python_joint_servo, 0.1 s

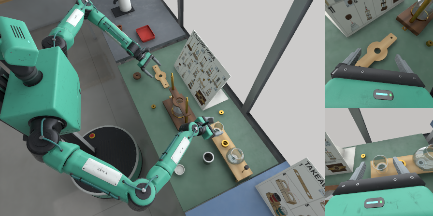R joints 73 37 -94 84 28 -36 -115, 797 -174 151, 78 21 -59, 26 -97 -1, 82. L joints 68 74 -109 106 58 -6 -168, 546 359 59, 58 -46 -68, -63 -78 -1, 104. Torso joints 641. Base. Camera 514 -610 1215, 2 50 -87, 98 -18 -8
right.servo_j([1.267, 0.647, -1.640, 1.467, 0.490, -0.637, -2.002])
right.gripper.move(0.082)
left.servo_j([1.188, 1.290, -1.911, 1.855, 1.009, -0.110, -2.927])
left.gripper.move(0.104)
torso.move(0.641)
base.move(0.000, 0.000, 0.000)

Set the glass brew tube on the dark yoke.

right.servo_j([1.246, 0.618, -1.643, 1.404, 0.476, -0.598, -2.006])
left.servo_j([1.187, 1.290, -1.910, 1.855, 1.007, -0.110, -2.926])
